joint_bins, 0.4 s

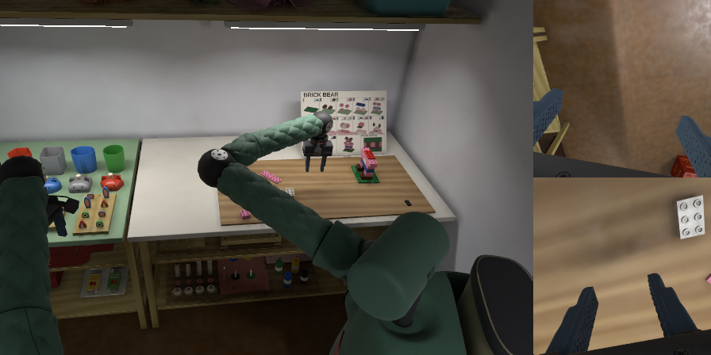R joints 102 19 85 110 -101 -88 -55, 281 -870 118, 0 0 -100, 96 27 0, 50. L joints 113 15 -93 72 110 -99 58, 865 -51 326, 0 0 -100, 0 100 0, 110. Torso joints 452. Base. Camera 268 564 1071, 12 -81 -58, -98 -18 6

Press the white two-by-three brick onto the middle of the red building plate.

120 102 143 140 138 135 144 115 128 128 128 128 128 128 128 255 129 128 128 128
